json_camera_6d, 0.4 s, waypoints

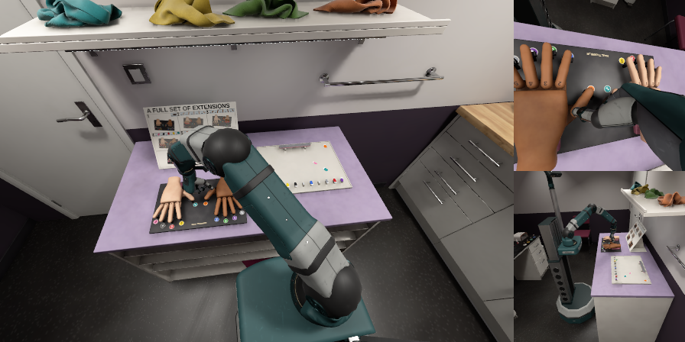R -235 66 871, 36 12 92, -48 87 8, 0, tips 56 36 119, 20 48 121, 6 40 64. Base. Head -9 52. Camera 781, 0 -62 -78
{"arm": {"position": [-0.235, 0.066, 0.871], "rotation": [0.798, 0.473, -0.373, -0.481, 0.873, 0.077], "gripper": 0.000, "thumb": [0.056, 0.036, 0.119], "index": [0.020, 0.048, 0.121], "middle": [0.006, 0.040, 0.064]}, "base": [0.000, 0.000, 0.000], "head": [-0.151, 0.902]}

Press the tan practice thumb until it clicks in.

{"arm": {"position": [-0.235, 0.077, 0.883], "rotation": [0.801, 0.471, -0.370, -0.479, 0.874, 0.077], "gripper": 0.000, "thumb": [0.057, 0.043, 0.116], "index": [0.020, 0.048, 0.121], "middle": [0.006, 0.040, 0.063]}, "base": [0.000, 0.000, 0.000], "head": [-0.148, 0.901]}
